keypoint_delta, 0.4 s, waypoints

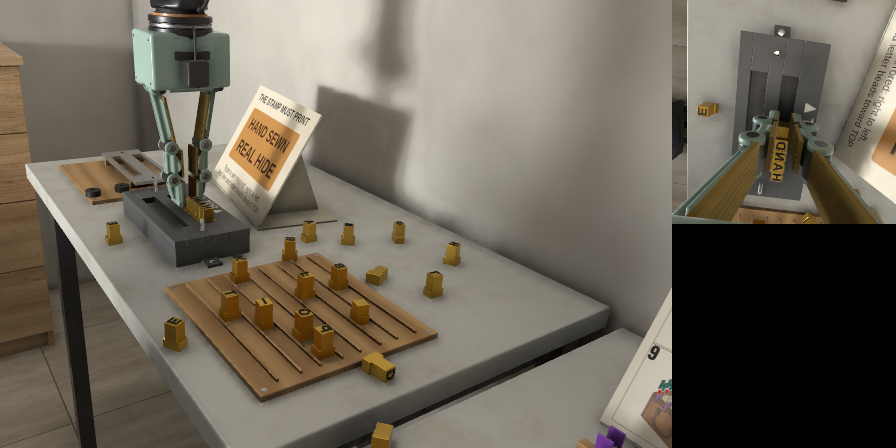R -219 309 909, 0 100 0, 82 0 57, 15. Camera 369, 2 36 93, 100 -6 0

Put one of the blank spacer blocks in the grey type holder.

R500502500488500491513500509
